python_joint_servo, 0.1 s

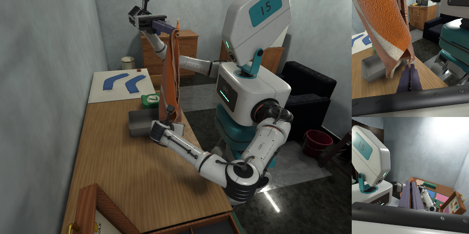R joints 95 22 -33 63 147 -95 -37, 386 -54 1430, -49 87 -9, 87 49 0, 4. L joints 87 44 -89 100 142 -63 -73, 379 6 1022, -36 -78 -52, -91 41 1, 3. Torso joints 351. Base. Camera 522 726 1592, -16 -80 -58, -98 18 2
right.servo_j([1.664, 0.389, -0.574, 1.099, 2.572, -1.663, -0.643])
right.gripper.move(0.004)
left.servo_j([1.510, 0.773, -1.547, 1.746, 2.480, -1.107, -1.269])
left.gripper.move(0.003)
torso.move(0.351)
base.move(0.000, 0.000, 0.000)

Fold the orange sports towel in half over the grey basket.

right.servo_j([1.678, 0.404, -0.579, 1.105, 2.560, -1.667, -0.633])
right.gripper.move(0.003)
left.servo_j([1.574, 0.836, -1.567, 1.790, 2.490, -1.108, -1.230])
left.gripper.move(0.000)
torso.move(0.349)
